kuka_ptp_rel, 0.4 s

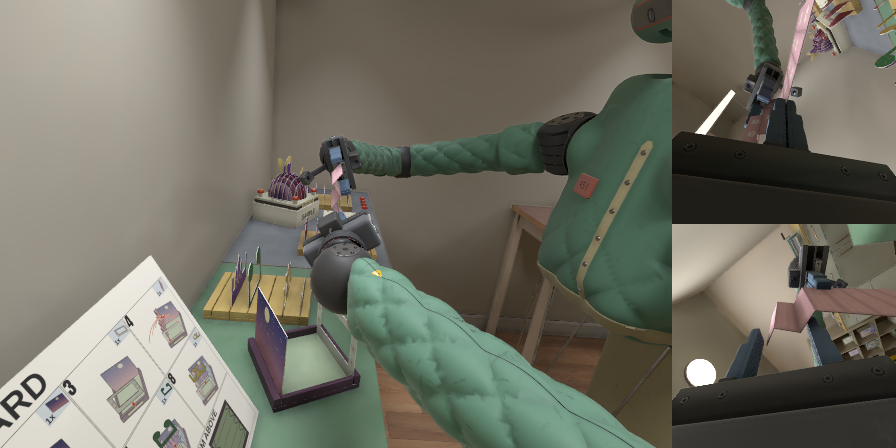R joints 62 54 -65 122 -35 29 44, 648 -29 366, 1 100 -3, -34 -2 -94, 52. L joints 66 57 -78 120 -11 29 -60, 648 44 301, -1 -100 3, 83 -2 -56, 0. Torso joints 713. Camera 694 681 519, -6 -94 -33, -100 3 8

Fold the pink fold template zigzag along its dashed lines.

R: PTP_REL {A1 -1.91, A2 -0.42, A3 2.04, A4 0.08, A5 -2.22, A6 0.69, A7 -6.49}
R: GRIP(42.2)
L: GRIP(0.1)
